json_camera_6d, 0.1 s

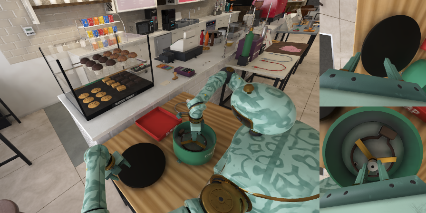R 192 165 815, 9 80 59, 12 -60 79, 27. L -183 318 714, 30 62 73, 66 -68 32, 69. Base. Camera 730, -8 -80 -59
{"right": {"position": [0.192, 0.165, 0.815], "rotation": [-0.989, -0.003, 0.147, 0.120, -0.596, 0.794], "gripper": 0.027}, "left": {"position": [-0.183, 0.318, 0.714], "rotation": [-0.695, -0.382, 0.609, 0.656, -0.685, 0.318], "gripper": 0.069}, "base": [0.000, 0.000, 0.000]}

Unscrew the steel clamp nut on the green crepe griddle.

{"right": {"position": [0.192, 0.166, 0.815], "rotation": [-0.989, -0.005, 0.145, 0.120, -0.591, 0.798], "gripper": 0.042}, "left": {"position": [-0.183, 0.318, 0.714], "rotation": [-0.695, -0.382, 0.608, 0.655, -0.685, 0.319], "gripper": 0.069}, "base": [0.000, 0.000, 0.000]}
